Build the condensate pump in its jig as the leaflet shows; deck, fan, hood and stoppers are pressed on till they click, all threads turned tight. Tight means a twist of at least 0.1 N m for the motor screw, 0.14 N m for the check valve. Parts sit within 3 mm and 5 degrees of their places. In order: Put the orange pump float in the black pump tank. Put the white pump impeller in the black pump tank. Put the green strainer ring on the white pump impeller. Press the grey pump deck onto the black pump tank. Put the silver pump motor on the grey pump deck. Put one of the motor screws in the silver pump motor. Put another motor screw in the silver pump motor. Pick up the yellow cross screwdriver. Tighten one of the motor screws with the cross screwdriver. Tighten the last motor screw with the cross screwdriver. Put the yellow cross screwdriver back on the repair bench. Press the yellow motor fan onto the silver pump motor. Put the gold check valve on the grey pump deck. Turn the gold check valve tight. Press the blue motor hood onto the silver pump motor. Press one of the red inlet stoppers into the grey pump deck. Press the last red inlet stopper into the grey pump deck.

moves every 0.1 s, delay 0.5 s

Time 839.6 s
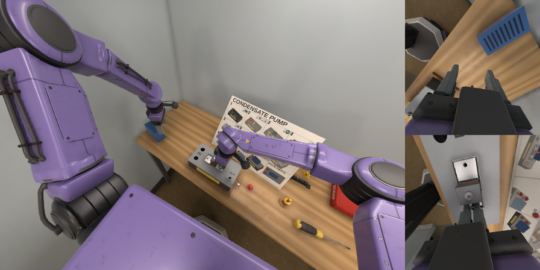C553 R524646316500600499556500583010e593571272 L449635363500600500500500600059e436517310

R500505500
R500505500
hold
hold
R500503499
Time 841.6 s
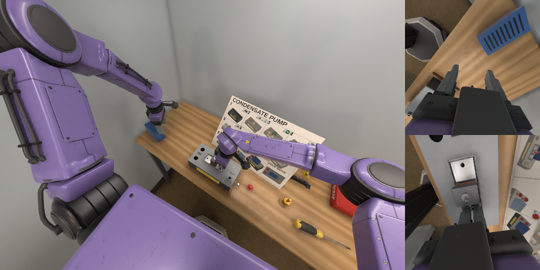C553 R525648317500600500556500583010e593571272 L449635364500600500500500600059e436517310

hold
R500501498
R501501498
R502501499
R502500501
R501500502
R499500502
R498500502
R498500500
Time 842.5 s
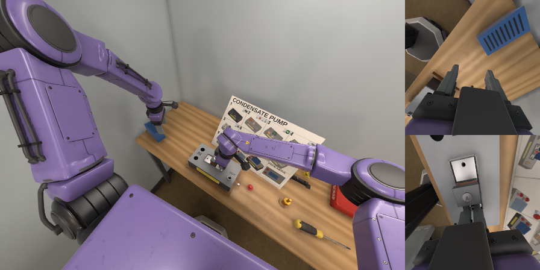C553 R525648316500600500556500583010e593572272 L449635363500600500500500600059e436517310

R499500499
R500500498
R501500498
hold
R501500500
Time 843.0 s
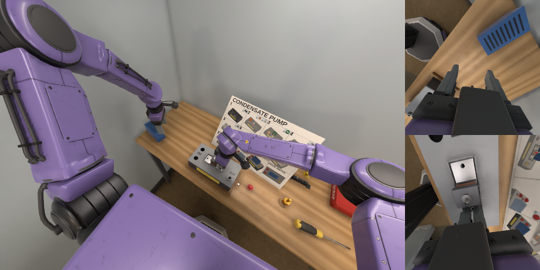C553 R525648317500600500556500583010e593572272 L449635364500600500500500600059e436517310

hold
R500500501
hold
hold
hold
